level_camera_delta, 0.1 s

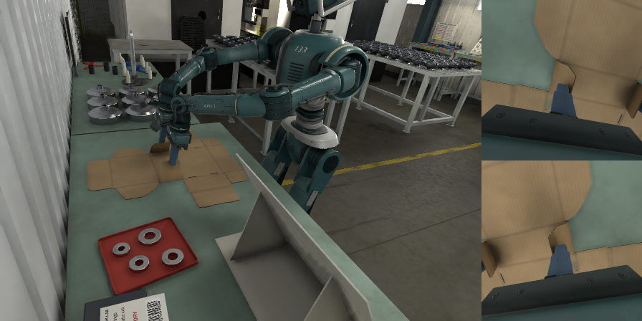R -261 538 1070, -16 98 -8, -42 0 91, 0. L -188 538 911, -17 98 -8, -42 0 91, 0. Base. Camera 1454, 4 49 87, 100 -9 0

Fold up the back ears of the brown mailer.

R498464529501500497500 L522464480501500497500 B500500500
